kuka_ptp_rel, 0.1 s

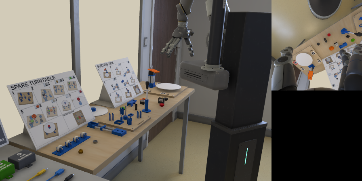R joints -10 17 -27 113 -7 61 -128, 518 -111 1141, 0 0 -100, 0 100 0, 152, tips 0 -93 176, 30 122 159, 0 90 178, -30 122 159. Torso joints 883. Base. Camera -861 926 1356, 85 -45 -27, -46 -89 3

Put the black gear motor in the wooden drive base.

SET_base({forward 0.0, left 0.0, turn_left 3.35})
